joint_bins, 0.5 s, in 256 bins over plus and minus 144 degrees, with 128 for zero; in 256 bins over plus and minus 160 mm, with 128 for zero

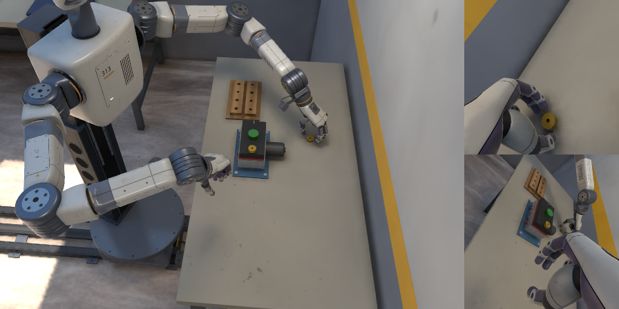R joints 89 51 -82 98 113 -66 -59, 540 -153 212, 21 2 -98, -15 99 -1, 35, tips 15 21 124, 24 72 125, 6 71 125, -10 40 66, -22 39 59. L joints 75 49 -92 75 65 -41 30, 683 310 25, 0 0 -100, -99 14 0, 39, tips 15 -19 125, 24 -73 125, 6 -73 125, -10 -40 66, -21 -39 59. Torso joints 721. Base. Camera 877 -721 1144, -28 57 -77, 89 45 0

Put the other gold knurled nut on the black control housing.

126 110 126 116 130 125 123 92 128 126 128 128 128 128 128 129 128 128 128 128 128 128 128 127 127 128 127 128 129 128 105 128 128 128 128 128 128 128 128 128 128 128 128 128 128 128 129 128 128 128
